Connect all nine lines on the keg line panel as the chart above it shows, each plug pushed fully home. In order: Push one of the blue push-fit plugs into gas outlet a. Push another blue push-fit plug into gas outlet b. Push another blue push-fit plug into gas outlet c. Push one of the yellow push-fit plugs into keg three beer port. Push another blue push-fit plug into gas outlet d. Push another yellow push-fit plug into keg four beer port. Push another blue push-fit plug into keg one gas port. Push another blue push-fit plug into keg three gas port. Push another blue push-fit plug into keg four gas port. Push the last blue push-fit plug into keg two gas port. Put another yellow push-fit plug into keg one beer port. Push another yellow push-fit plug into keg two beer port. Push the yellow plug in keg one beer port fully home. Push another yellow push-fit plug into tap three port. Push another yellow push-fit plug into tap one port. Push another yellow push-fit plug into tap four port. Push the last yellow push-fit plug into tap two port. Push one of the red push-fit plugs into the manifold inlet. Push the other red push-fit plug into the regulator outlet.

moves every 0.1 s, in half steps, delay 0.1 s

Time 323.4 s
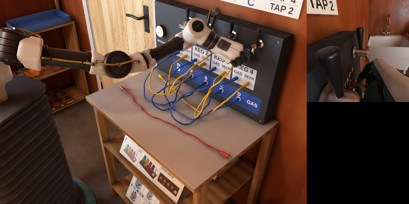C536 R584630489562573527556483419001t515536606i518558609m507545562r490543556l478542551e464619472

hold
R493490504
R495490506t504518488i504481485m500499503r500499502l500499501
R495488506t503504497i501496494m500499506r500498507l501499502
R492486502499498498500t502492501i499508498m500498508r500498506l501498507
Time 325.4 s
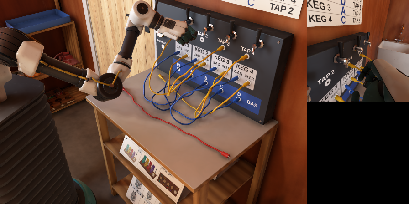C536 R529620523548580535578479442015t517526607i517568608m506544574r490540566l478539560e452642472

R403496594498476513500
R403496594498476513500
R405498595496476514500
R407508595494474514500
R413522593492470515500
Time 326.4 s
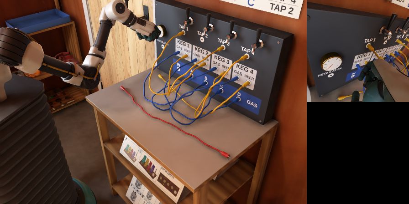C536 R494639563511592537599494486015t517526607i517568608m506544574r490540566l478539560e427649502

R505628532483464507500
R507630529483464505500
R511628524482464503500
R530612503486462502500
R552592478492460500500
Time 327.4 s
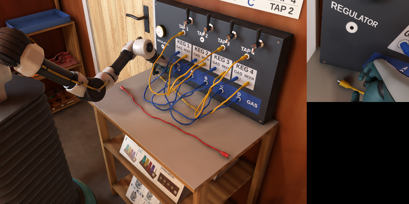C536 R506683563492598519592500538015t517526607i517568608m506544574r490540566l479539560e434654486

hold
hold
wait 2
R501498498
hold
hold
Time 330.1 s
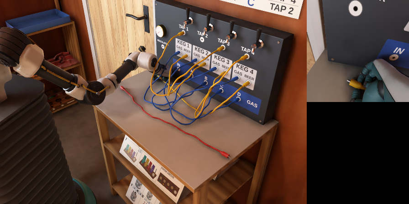C536 R504695568482592535590500544005t518531606i518560608m506544574r490540566l479539560e434655483

Ri501495500
Ri500495500
Ri500495500
Rt500504499i500498498m500500499l500500499
Rt500508498i501495496m500500497r500500497l501500497
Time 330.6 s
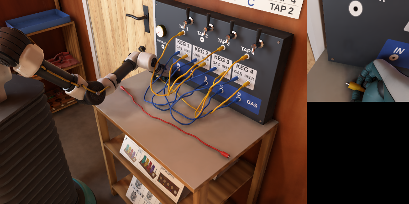C536 R504694568482592535590500544006t518528606i519554609m506544574r490540566l479539560e434655483

Rt501510496i502493494
Rt500505498i501494497m500500497r500500497
R498494499t500502498i501494497m500500497r500500497l501500497
R493478496t500503498i501492496m500500497
R486460489i502491495m500500497r500500497
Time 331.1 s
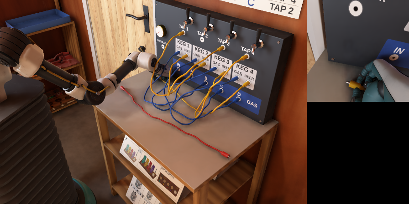C536 R504694568482592535590500544002t518533606i519556608m506544570r490540562l479539556e434655483

R466446477500502500500m500500497r500500497l500500498
R442450461500506500500t500505496i502490493m500500497l500500498
R413464441502510499500t500507495i501488492m500500497r500501497l500501498
R393480428504512499500t500508494i501487491m500500497
R380488421502514501500t501510494i500486491m500501498l500501499
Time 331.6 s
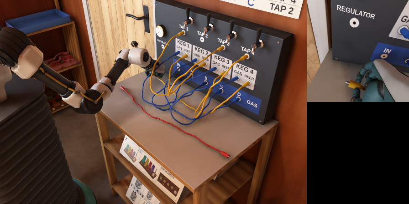C536 R492685559485592537592499540001t517533606i523556608m506544565r490541558l479540552e428664466

R382490419502514501500t502511493i499485490r499501499l500501499
R387490411504520501500t502512493i502484490m500501499
R402492404507528502500r499501499l500501499
R435492403511538501500r500502499
R474492408513546500500t502515491i504482489
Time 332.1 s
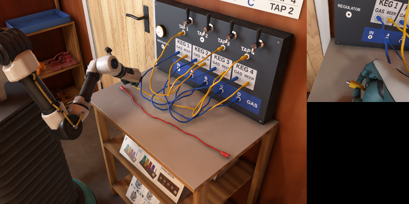C536 R466683537492590543597498522002t517534606i519556608m506545563r490542556l478541551e409671443

R509496418513548500500
R527496425513550500500
R536496431511548497500
R534490433511550495500
R532472438510548491500
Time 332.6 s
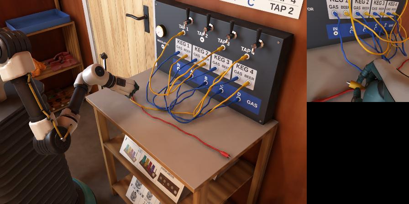C536 R471682518512585552598497482002t517534606i519556608m506545563r490543556l478541551e410667427

R532448447511548486500
R530418462506544479500
R530392474503542474500
R534376490498536473500
R544374501497532478500
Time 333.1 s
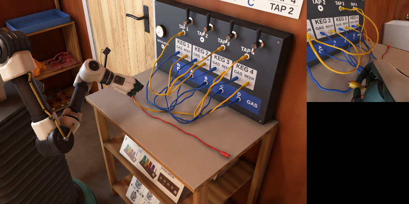C536 R479667507540578548585487449002t517534606i519556608m506545563r490543556l478541551e413667429

R567378513495528483500
R585392520495524491500
R602410526495520497500t502513493i503483490
R611422529499516502500t502512494i503484491
R616428532499514504500t502513493i503483490
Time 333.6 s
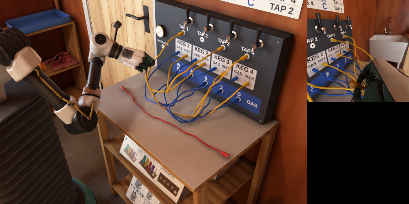C536 R501639511559574534569477431002t517534606i519556609m506545563r490543556l478541551e437659456

R615432534500512506500t502514492i503482488
R609446536500510506500t502515491i503481487
R601462536499508504500
R586482537501504504500
R571498535501502502500
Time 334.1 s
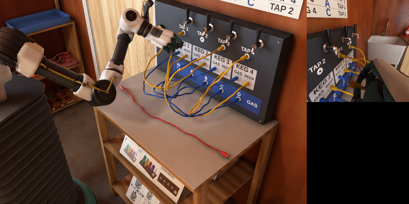C536 R528627519557577528563480425002t517534606i519556609m506545563r490543556l478541551e448645476

R558510533501500502500
R549516531
R543518531502500501500
R537518526
R522508516
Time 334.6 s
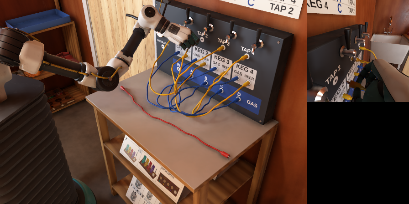C536 R542630527556578528563483424002t517534606i519556609m506545563r490543556l478541551e449638486

hold
R498496501
hold
hold
hold
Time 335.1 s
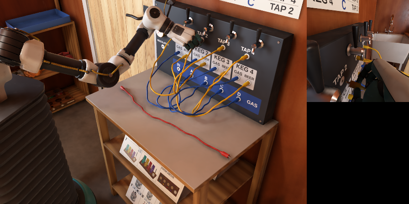C536 R545631528556578529563483424002t517534606i519556609m506545563r490543556l478541551e449638487

hold
hold
hold
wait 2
R501496502494508508500
R506498505488514516500t503517490i504480485
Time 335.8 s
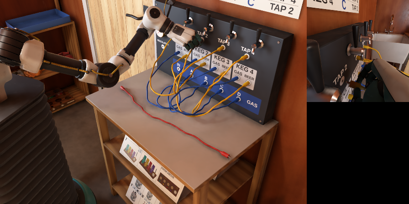C536 R545631528556578528563483424002t517534606i519556609m506545563r490543556l478541551e449638487

R504496505489512514500t503518489i504479484
hold
R500496500
R502494501
R506494505
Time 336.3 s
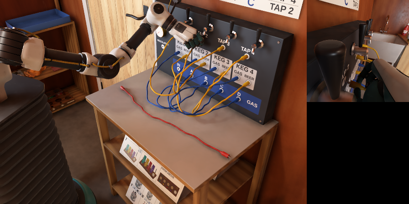C536 R546632529551583520559483421001t517534606i519556609m506545563r490543556l478541551e449632494

R504496507
R504496505
R501494504
R499490504502500499500
R495488506503500497500
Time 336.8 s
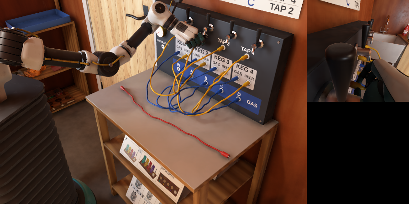C536 R547632530551583520559483421001t516534606i519555609m506545563r490543556l478541551e449630495

R496486507507498489500
R497486509510496484500
R498484509515494479500
R498486509518494476500
R498488509513496481500
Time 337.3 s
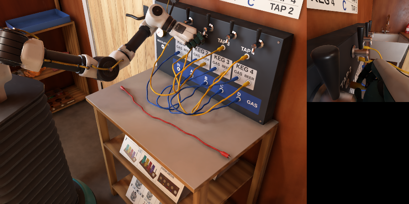C536 R547631531560574529559483421001t515534607i519556609m506545563r490543556l478541551e448636491

hold
R498484509503498497500
Rt507518489
Rt505519488i505477484
R498488509501498498500
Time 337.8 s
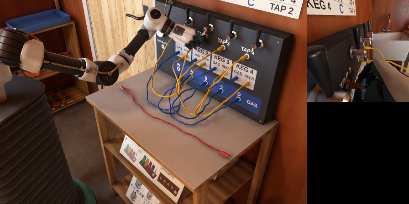C536 R547630531563572531558483421002t515534607i518556609m506545563r490543556l478541551e448637489

hold
hold
R501490510500504500500t506524484i507473479
R500488515496508501500t506525483i507473478
R501488516489510497500t506525482i507472477
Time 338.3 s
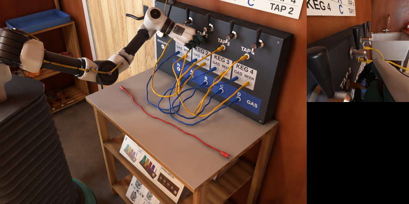C536 R547630531563572528556483419001t515534607i518556610m506545563r490543556l478541551e448636492

R503490516483508493500
R502492514481506487500
R504492513481502487500
R506492513494502495500
R506492513509502508500
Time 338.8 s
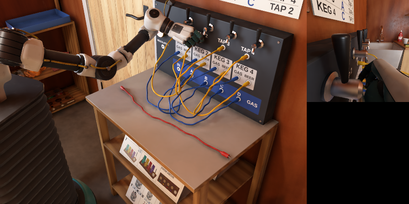C536 R548629532569571515550469419001t514535606i518557610m506545563r490543556l478541551e446634496

R506492513519504515500
R508494514519504515500
R509494516512504511500
R507494515506504505500
hold
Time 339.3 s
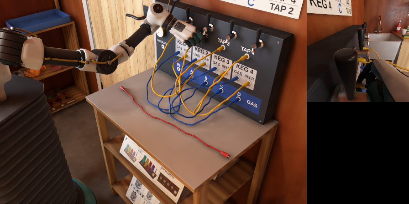C536 R548629533562575520548483414001t513535606i518557610m506545563r490543556l478541551e448628499

hold
hold
R502496506503490497500
R496496499505484494500
R491496497503486495500
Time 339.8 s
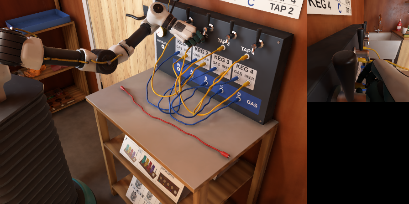C536 R548629533563574524552483416001t513535606i518557610m506545563r490543556l478541551e448631496

R489494497
hold
hold
hold
R495492504t506523485i507474480m500500501r500500501l500500501
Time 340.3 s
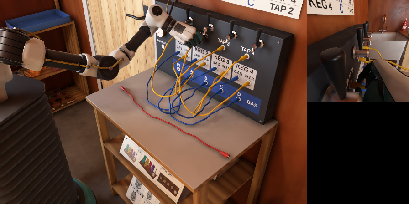C536 R548630532563574526554483417001t515535607i518557610m506545563r490543556l478541551e448634494

R497492505t504512492i503487489m500499505r500499502l501498502
R497490505t503497499i500504497m500501507r500499505l501498505
R494488502t502491501i499511498m500499509r500498505l501498507
R480484489t502490502i498511498m500499507r500499505l500499506
R462484472t501493501
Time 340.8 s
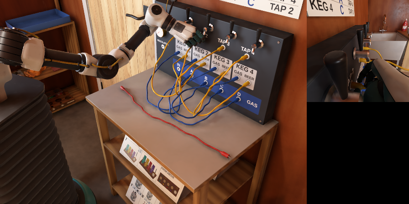C536 R547628533563573526554483418012t517528607i518566607m506544572r490541562l479539558e448634494

R446478460t500498499i499502500r500500502
R433472458t500501499i500499501r500500502l500500501
R412466472500498500500r500500502
R396462494501494502500
R393468526499482504500r500499501
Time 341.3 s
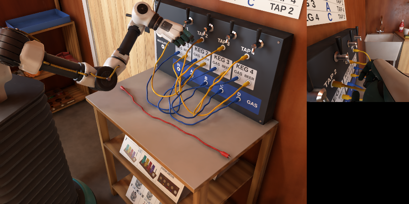C536 R532623525563573527555483418014t517526606i517568608m506543574r490541565l478539559e447641486

R404478550500468508500r500499501
R421488563500456513500
R433492568500452515500
R439496568500452513500
R441496568500452513500
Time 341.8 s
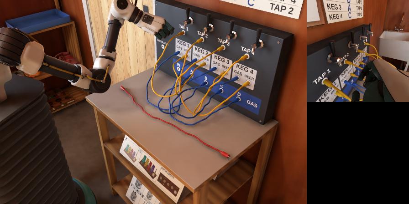C536 R510620540543578545580490442014t517527606i517568608m506543574r490540566l478539559e438647492

R440498564497450511500
R439498560495450512500
R438510550493452511500
R437522540492452509500
R434540522490452507500
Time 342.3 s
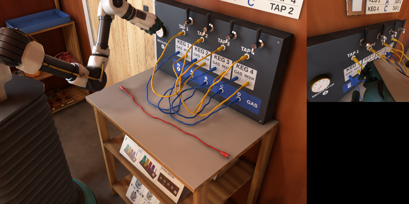C536 R496622554518583553597495475014t517527606i517568608m506543574r490540566l478539559e434647496

R431550508489452505500
R429564492486452502500
R428574484487452500500
R430582475487452500500
R433586470487452500500
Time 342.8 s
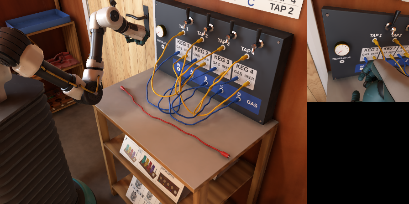C536 R477640553493589545598497520014t517527606i517568608m506543574r490540566l478539559e430659480

R442590461489452503500
R451594454490452509500
R460592445490454516500
R468588441491458517500
R474572449493466517500
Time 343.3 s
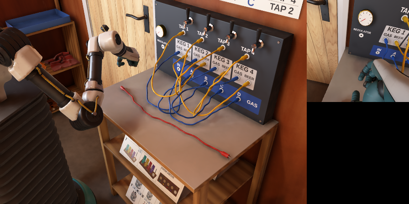C536 R465661542474591532585506553014t517527606i517567608m506543574r490540566l478539559e436660451

R482554462494476514500
R490526482
R496508495499496502500
hold
hold
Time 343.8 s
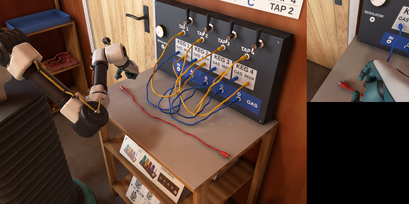C536 R462670535463590524575514564014t517527606i517568608m506543574r490540566l478539559e445647431

hold
hold
hold
R499498502
hold
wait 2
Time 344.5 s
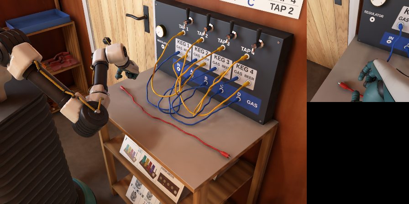C536 R462670535463590524575514564014t517527606i517568608m506543574r490540566l478539559e445647431

B503503497
B511511488
B520520478
B524524474
B520519479
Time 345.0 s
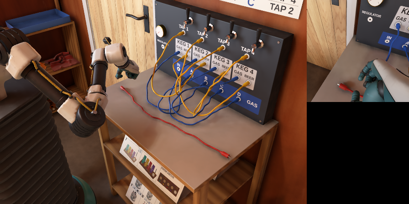C536 R462670537464590526579514560014t517527606i517568608m506543574r490540566l478539559e440648435

hold
hold
R504498486
hold
hold
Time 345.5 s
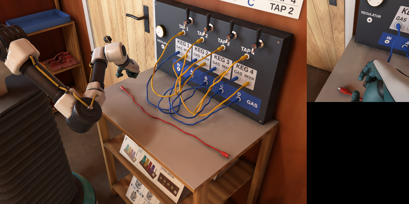C536 R463671538464590527580514559014t517527606i517568608m506543574r490540566l478539559e439647435

hold
hold
hold
hold
hold
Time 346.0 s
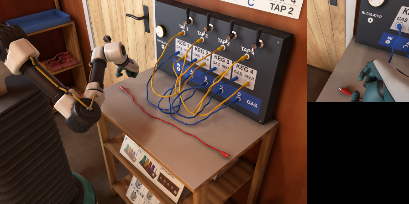C536 R463671539465590526580514559014t517527606i517568608m506543574r490540566l478539559e438647436

hold
R496500501
R496512501e505506496
R498532501e510518493
R498550501498500501500e514530492
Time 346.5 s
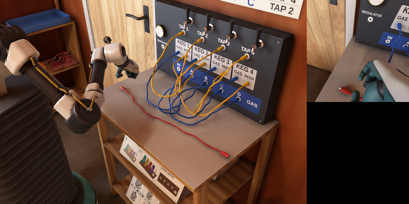C536 R463672539465590526580514559014t517527606i517568608m506543574r490540566l478539559e438648436

R499554502e516530489
R499550502e519524486
R499538502e528506481
R496520501502500499500e535484479
R496502501
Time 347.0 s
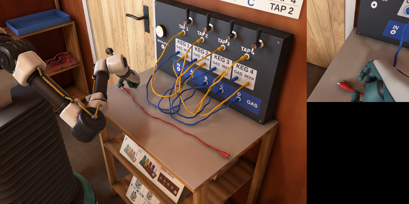C536 R463685539464590526580515559014t517527606i517568608m506543574r490540566l478539559e441655434

hold
R498494501
hold
hold
R488510510507502494500
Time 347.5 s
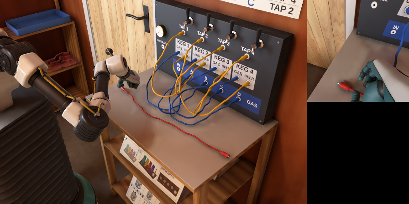C536 R463685539464590526580514559014t517527606i517568608m506543574r490540566l478539559e445653432

R479522519514506490500
R472534525517508488500
R475538522517508487500
R483538513
R491532505
